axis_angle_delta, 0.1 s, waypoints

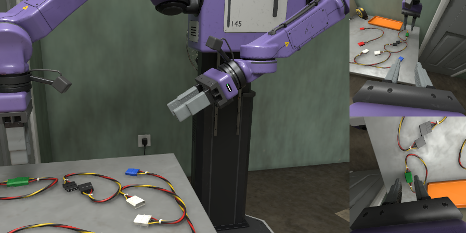R 471 -617 862, 0 0 -100, 100 8 0, 34. L 441 -306 922, 5 -86 -50, -100 -5 0, 40. Camera 1122 -460 1115, -94 20 -28, 21 98 1

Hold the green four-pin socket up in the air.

right position: 0.2 0.0 -2.9; rotation: -0.04 -0.21 -0.98 0.1
left position: 0.0 0.0 -0.1
